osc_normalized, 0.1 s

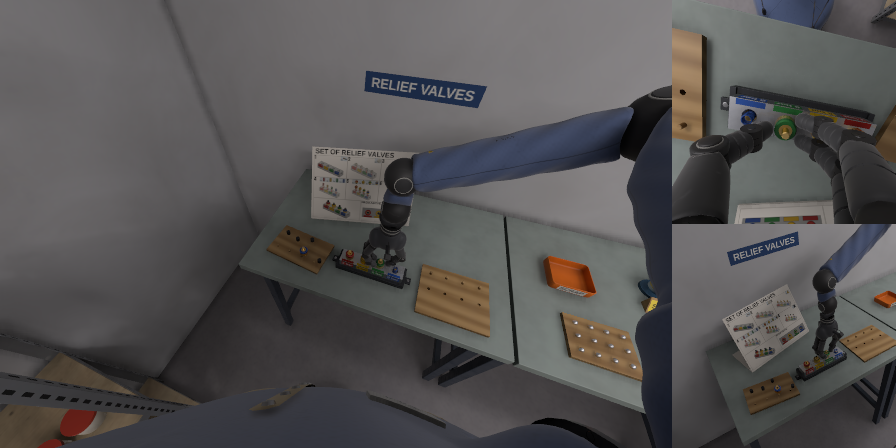R 600 -96 82, 1 1 -100, 10 99 1, 28, tips 0 -26 177, 15 24 178, -15 25 179. Base. Camera 134 3 823, 63 8 -77, 12 -99 0

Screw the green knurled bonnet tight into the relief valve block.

[-0.001, 0.002, -0.001, -0.003, 0.002, 0.289, 0.63, 0.000, 0.000, 0.000, 0.000, 0.000, 0.000, 0.000, 0.000, 0.000, 0.000, 0.000, 0.000]
